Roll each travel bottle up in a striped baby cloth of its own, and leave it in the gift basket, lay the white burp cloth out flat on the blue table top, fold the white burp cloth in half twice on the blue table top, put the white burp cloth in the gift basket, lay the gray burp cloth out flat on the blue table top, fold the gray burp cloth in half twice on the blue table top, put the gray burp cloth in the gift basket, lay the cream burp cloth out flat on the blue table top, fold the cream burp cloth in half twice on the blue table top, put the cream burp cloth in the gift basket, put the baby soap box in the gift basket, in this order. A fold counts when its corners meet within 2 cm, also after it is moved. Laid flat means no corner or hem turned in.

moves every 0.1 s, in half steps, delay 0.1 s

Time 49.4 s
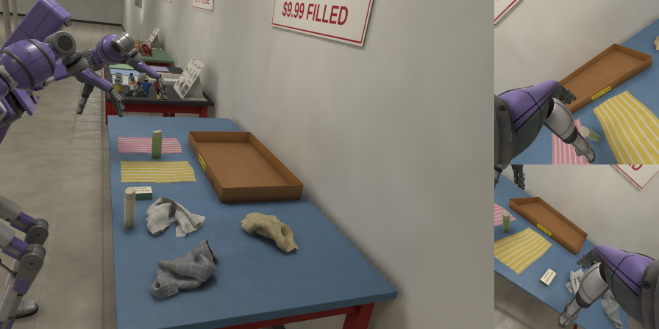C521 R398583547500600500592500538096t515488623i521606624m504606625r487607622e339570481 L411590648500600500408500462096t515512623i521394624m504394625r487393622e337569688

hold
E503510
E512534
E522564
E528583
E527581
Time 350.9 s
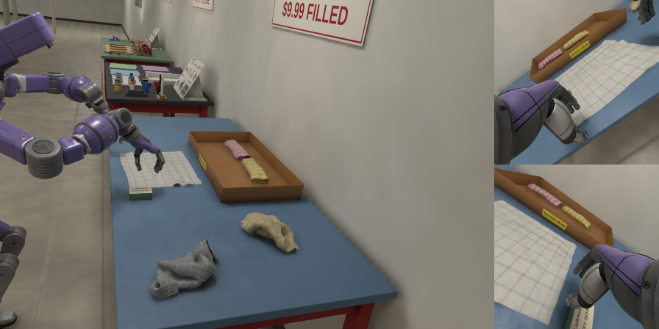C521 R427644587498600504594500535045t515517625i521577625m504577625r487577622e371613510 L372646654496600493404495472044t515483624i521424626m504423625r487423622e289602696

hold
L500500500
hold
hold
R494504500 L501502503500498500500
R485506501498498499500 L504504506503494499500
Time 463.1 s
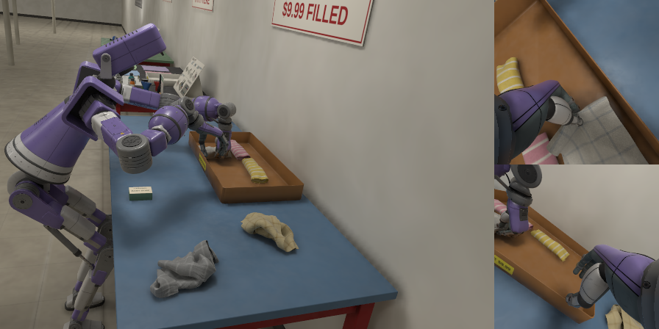C521 R485626601515599507590483540041t515519624i521575625m504575625r488575622e434604518 L485658680478578558473437573000t514457625i521443627m503443626r487452622e423610694

L502500494508500501500
L501500496
hold
hold
hold
L499496504496500500500
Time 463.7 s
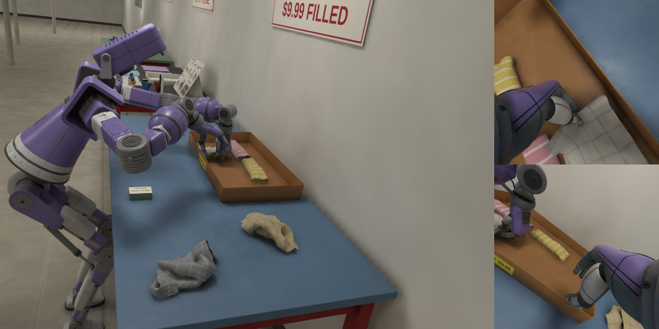C521 R485626601515599507590483540041t515519624i521575625m504575625r488575622e434604518 L485657679478577560473436572000t514457625i521443627m503443626r487452622e424609692

L497490508492500499500
L496484511489498496500
L494480515485498494500
L492476521479496492500
L494472523477496492500e478498547
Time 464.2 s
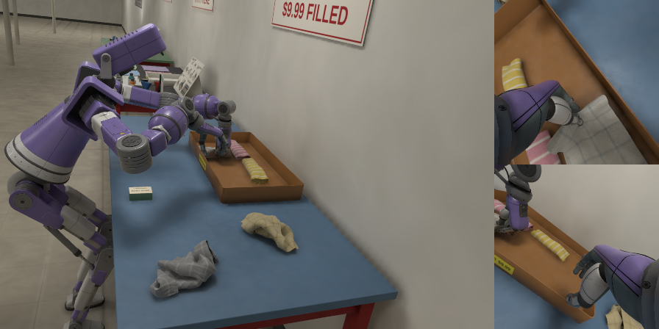C521 R485626601515599507590483541041t515519624i521575625m504575625r488575622e433604518 L484653682481585548469448579000t514457625i521443627m503443626r487452622e420610699

L493472525479494492500e477496545
L492470523481494493500
L492474523483494494500
L492472523484494492500
L492472523486494493500
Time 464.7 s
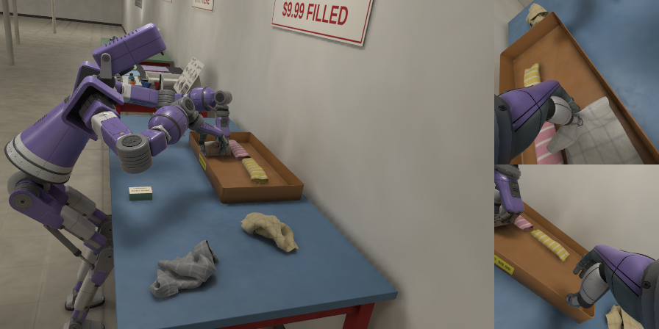C521 R485626601515599507590483541041t515519624i521575625m504575625r488575622e433604518 L482646688485593533461464585000t514457625i521443627m503443626r487452622e415610710

L492472523488492493500
L492474523489492496500
L491474524489490496500
L491474524489490494500
L491472524489490494500
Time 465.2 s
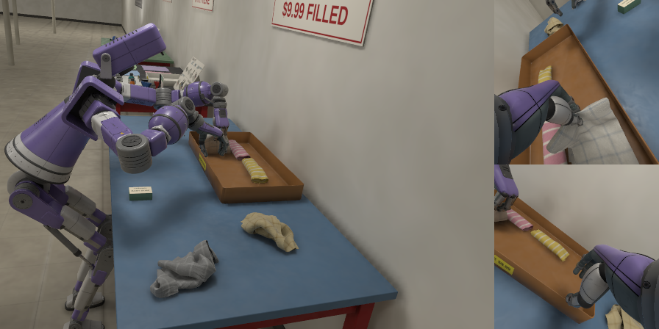C521 R485626601515599507590483540041t515519624i521575625m504575625r488575622e433604518 L480639693488596523453474584000t514457625i521443627m503443626r487452622e410610717

L492474523491488495500
L492474521491488495500
L492474523491488495500
L492472523491486495500
L492472523493484495500
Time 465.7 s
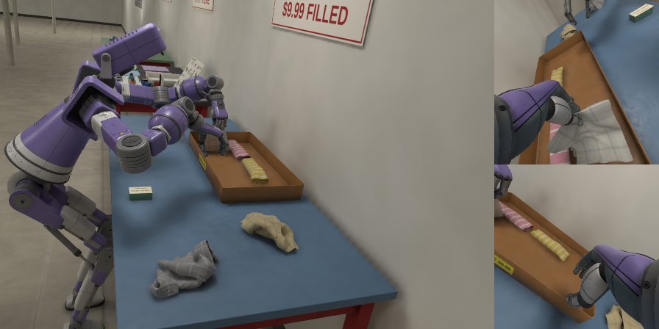C521 R485626601515599507590483541041t515519624i521575625m504575625r488575622e433604518 L478631699491599513442484580000t514457625i521443627m503443626r487452622e405609722

L492472521493484495500
L492472521493484495500
L492472521493484495500
L493470519493482495500
L492470516493480495500
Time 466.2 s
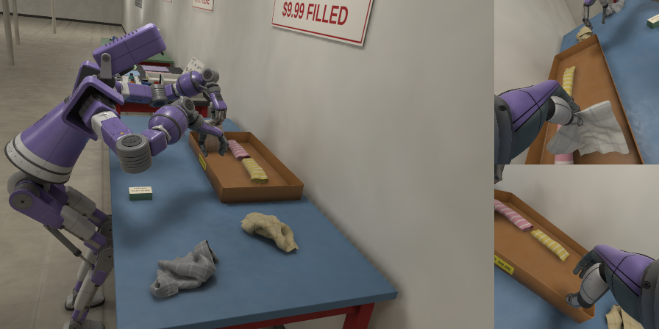C521 R485626601515599507590483541041t515519624i521575625m504575625r488575622e433604518 L476624704494600506429491570000t514457625i521443627m503443626r487452622e400608726

L493468514496478494500
L493470514496478494500
L493470514496476494500
L491472514498474495500e479492518
L491476512497476497500e481490517
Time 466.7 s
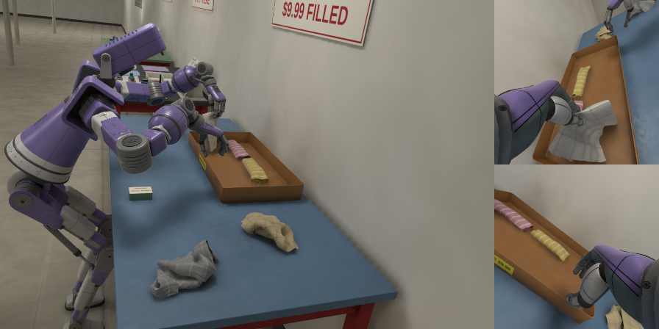C521 R485626601515599507590483541041t515519624i521575625m504575625r488575622e433604518 L474617707498600502417497555000t514457625i521443627m503443626r487452622e395607731

L493478508497476497500
L495480509497474497500
L493484508499474497500
L493492506501476498500
L494496504500474500500
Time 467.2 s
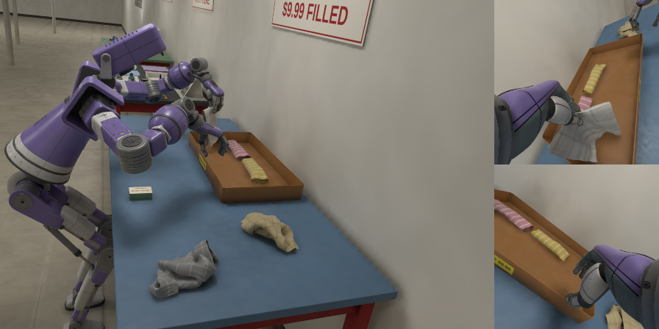C521 R485626601515599507590483541041t515519624i521575625m504575625r488575622e434604518 L472612709500600500406500535000t514457625i521443627m503443626r487452622e392606733

L494500504500474500500
L494502504500474500500
L495502502500476500500
L495500502500476500500
L495500502500474500500
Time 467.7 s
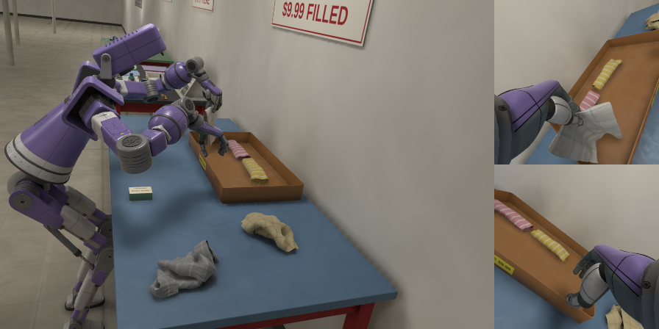C521 R485626601515599507590483541041t515519624i521575625m504575625r488575622e434604518 L471612710500600500401500512000t514457625i521443627m503443626r487452622e390607735

L493502502500474500500
L493502502500474500500
L493502502500474500500
L492502499500476500500
L490504498502476501500
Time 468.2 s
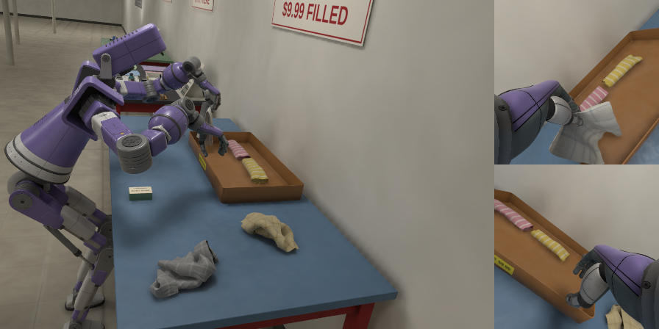C521 R485626601515599507590483541041t515519624i521575625m504575625r488575622e434604518 L469613711500600500401500489000t514457625i521443627m503443626r487452622e389607735

L487506495500474500500
L483506494500476500500
L479512492500480500500
L476516491499484502500
L473518488499488502500
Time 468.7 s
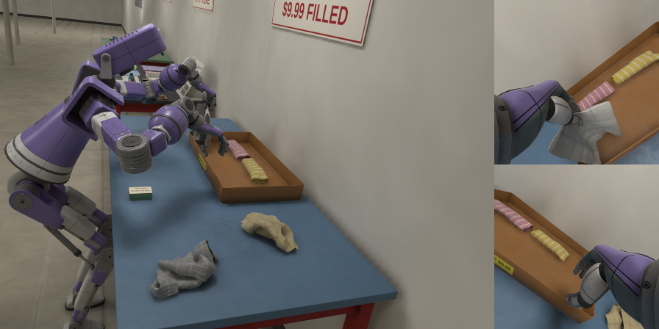C521 R485626601515599507590483541041t515519624i521575625m504575625r488575622e434604518 L464616709500600500405500469000t514457625i521443627m503443626r487452622e388609735

L471516487
L470512489500498500500
L470510489500498500500
L473508488e482498508
L476506489
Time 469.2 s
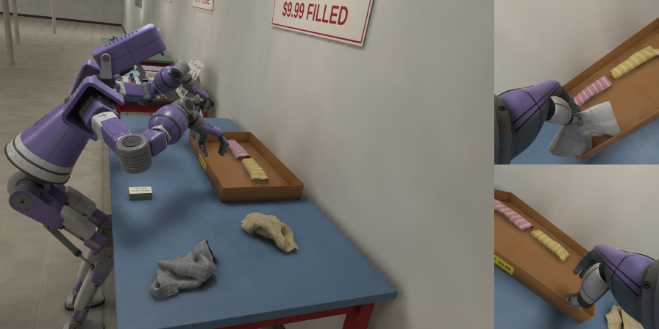C521 R485626601515599507590483541041t515519624i521575625m504575625r488575622e433604518 L456619706500600500406500466000t514457625i521443627m503443626r487452622e383610737

L483502494
L489502496
L492500497
hold
L500500500
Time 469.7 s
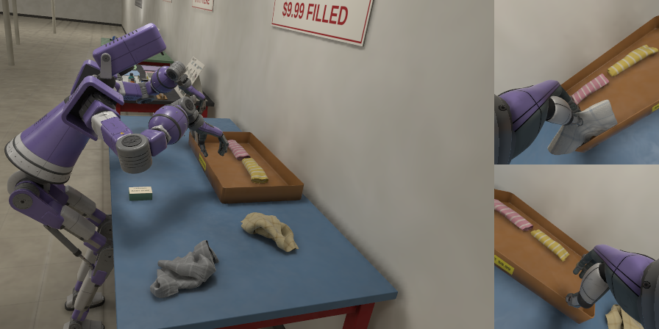C521 R485626601515599507590483540041t515519624i521575625m504575625r488575622e433604518 L454619704500600500406500466000t514457625i521443627m503443626r487452622e381610738

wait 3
L494502498
L491504497
L489504496
L489504496e489492507
L494506498e488486508
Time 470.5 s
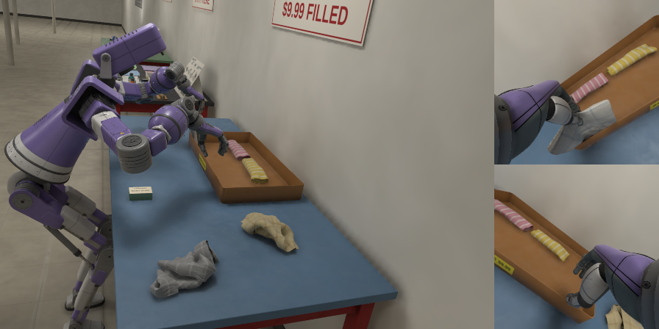C521 R485626601515599507590483541041t515519624i521575625m504575625r488575622e433604518 L452620704500600500406500466000t514457625i521443627m503443626r487452622e380610739

L500508500499500502500e494488504
L504512501499500504500e497496501
L506512502
L509512503499500504500
L513510505498500506500
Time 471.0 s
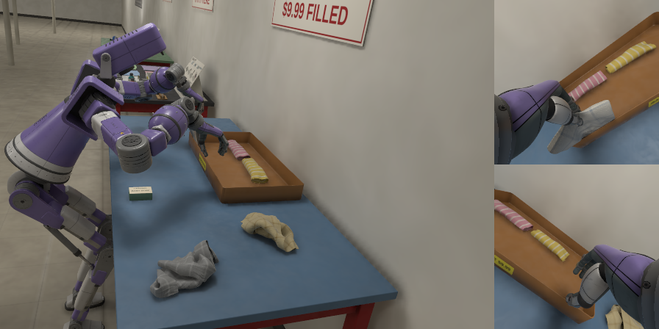C521 R485626601516599507590483541041t515519624i521575625m504575625r488575622e433604518 L452623704498600499406498466000t514457625i521443627m503443626r487452622e379609739

L517510506498500506500
L519510505498500506500
L519512507498500506500
L519512507498500506500
L519512507498500506500
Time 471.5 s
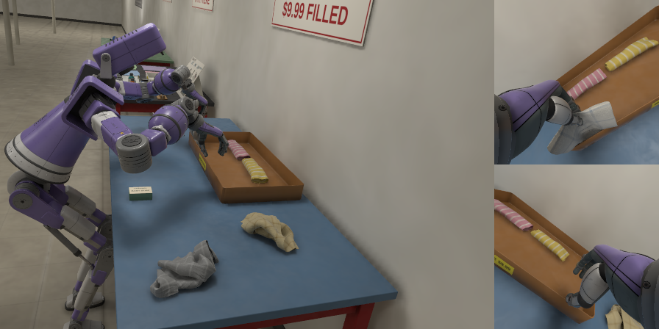C521 R485626601515599507590483540041t515519624i521575625m504575625r488575622e433604518 L456626705492600497406492466000t514457625i521443627m503443626r487452622e382610737

L519514507498500506500
L519514507497500508500
L521516508497500508500
L521516508497500508500
L521516508497500508500
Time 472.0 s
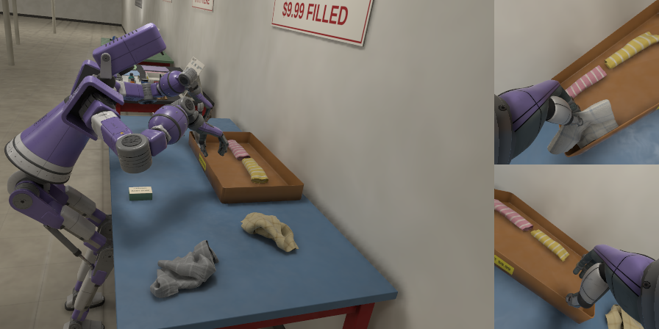C521 R485626601515599507590483540041t515519624i521575625m504575625r488575622e433604518 L462630707485599494407484466000t514457625i521443627m503443626r487452622e387611735

L521514508497500508500
L523516508497500508500
L523518508497500508500
L523520508499500508500
L524522509498500510500
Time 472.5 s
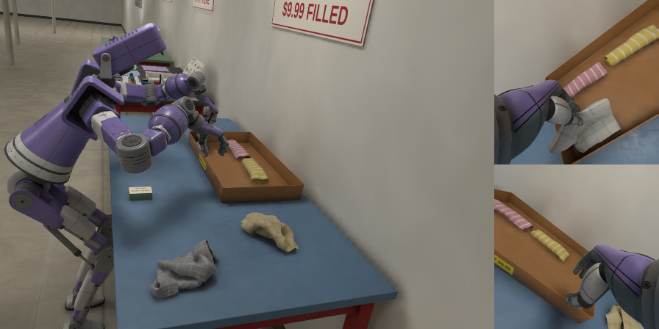C521 R485626601515599507590483540041t515519624i521575625m504575625r488575622e433604518 L467634709479597492408477467000t514457625i521443627m503443626r487452622e392611732

L524522509497500509500
L524522509497500509500
L524522509497500509500
L524522509497500509500
L525520507497500509500
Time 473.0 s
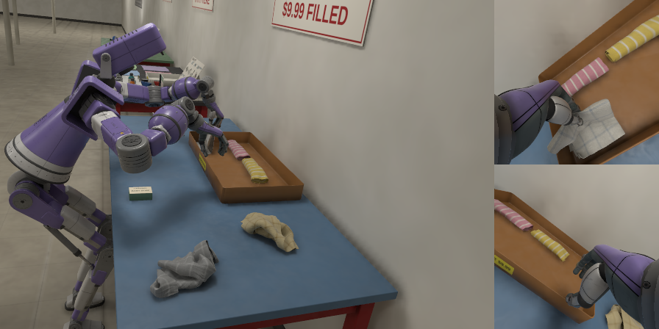C521 R485626601516599507590483540041t515519624i521575625m504575625r488575622e433604518 L473640712469595489411467468000t514457625i521443627m503443626r487452622e398611727

L523518508497500508500
L521518508497500508500
L519518507497500508500
L519518507497500509500
L521518508497500509500
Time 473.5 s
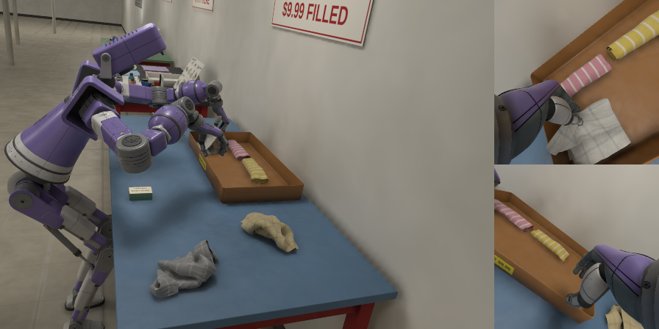C521 R485626601516599507590483540041t515519624i521575625m504575625r488575622e433604518 L478645713462591486414459469000t514457625i521443627m503443626r487452622e405609722

L519516505499500508500
L511510504
hold
hold
L500500500
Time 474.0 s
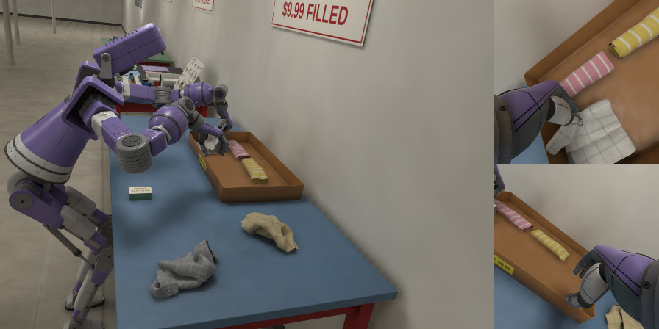C521 R485626601515599507590483541041t515519624i521575625m504575625r488575622e433604518 L481647715457589485416455470000t514457625i521443627m503443626r487452622e408608719

hold
hold
hold
L496496499501500498500
L491490497502500494500
L483484494503498491500
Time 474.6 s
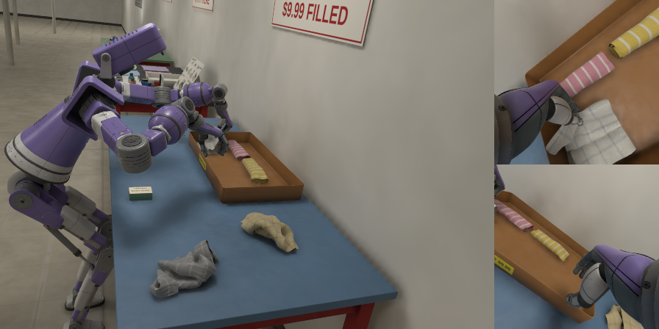C521 R485626601515599507590483541041t515519624i521575625m504575625r488575622e433604518 L481646714459590486415457469000t514457625i521443627m503443626r487452622e407609720

L480480491505498487500
L477474487504500484500
L477468487504500482500e465502532
L475468487506500483500e466498530
L478466485506502483500
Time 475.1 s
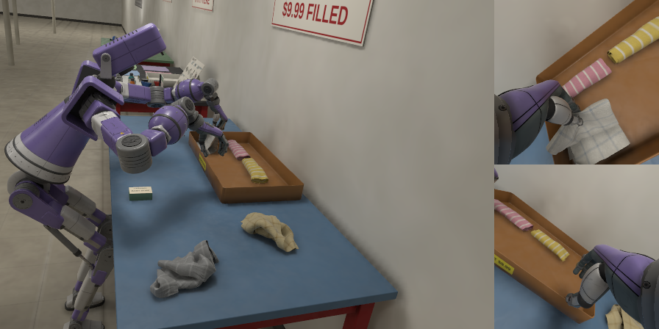C521 R485626601515599507590483541041t515519624i521575625m504575625r488575622e433604518 L475639711473596491410472467000t514457625i521443627m503443626r487452622e398610728

L480464486504504482500
L481462487504504482500
L485462488506504485500
L488462487505504487500
L488462485505506487500
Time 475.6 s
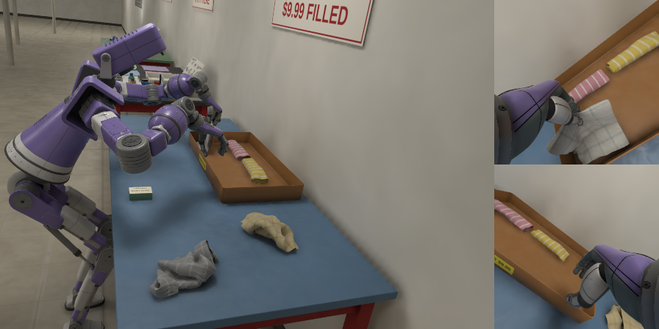C521 R485626601515599507590483540041t515519624i521575625m504575625r488575622e433604518 L471630708488599496406487469000t514457625i521443627m503443626r487452622e392610732

L489462483503508486500
L492462482503510486500
L496466482502512488500
L502468477502516490500
L507474475501518492500
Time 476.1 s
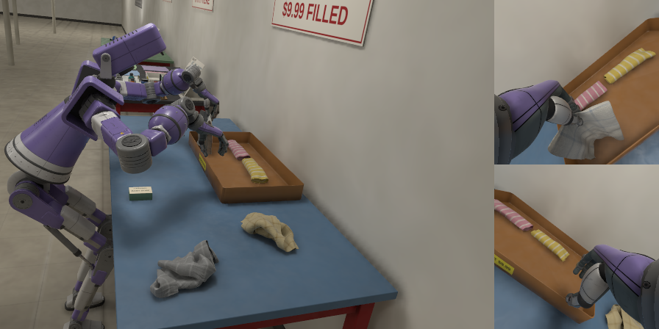C521 R485626601515599507590483540041t515519624i521575625m504575625r488575622e433604518 L470620702500600500402500481000t514457625i521443627m503443626r487452622e391608734

L512480473502522494500
L515486471501522496500
L517490472499522497500
L518492475499522497500
L517494476501522498500
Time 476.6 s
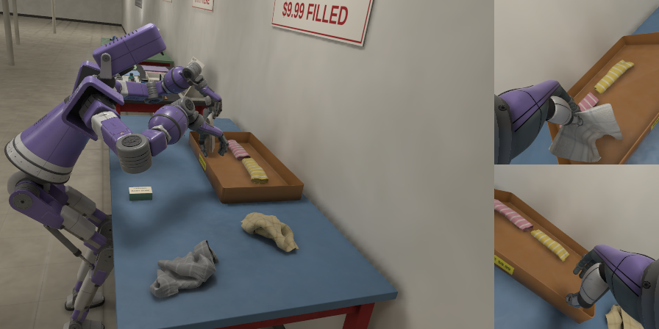C521 R485626601515599507590483540041t515519624i521575625m504575625r488575622e433604518 L474617696503600500400503498000t514457625i521443627m503443626r487452622e394607731

L516496480501518498500
L514500486500514500500
L508500490500508500500
L504500495500504500500
hold
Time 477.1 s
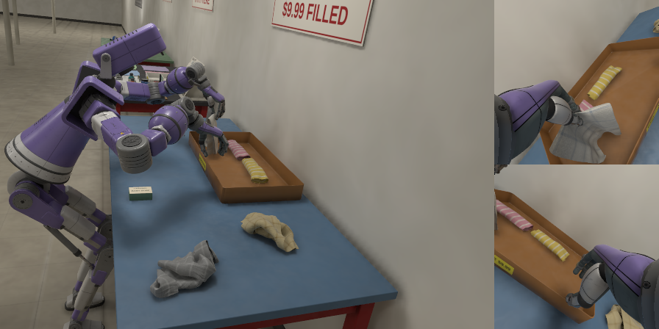C521 R485626601515599507590483541041t515519624i521575625m504575625r488575622e433604518 L477616692503600500401503509000t514457625i521443627m503443626r487452622e397607730

hold
hold
R500492500e501502503 L500492500e501496498
R500474500e502502507 L500474500e503490491
R500458500501500498500e502494511 L500456500501500498500e508482484
